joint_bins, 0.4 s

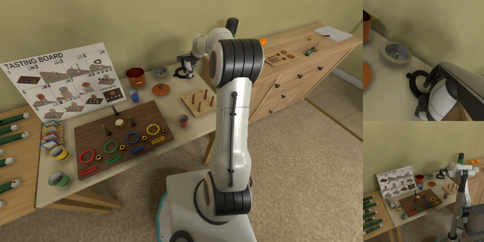R joints 6 32 84 11 33 -39, 793 -23 15, 0 0 -100, 99 16 0, 15, tips 24 41 155, 24 92 157, 8 62 105, -14 57 94, -30 55 85. Torso joints 358. Base. Camera 13 144 614, 57 -10 -82, -17 -99 0

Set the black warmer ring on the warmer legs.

128 127 129 129 127 128 28 128 128 128 128 128 128 128 128 128 128 128 128 128 128 128 128 128 128 128
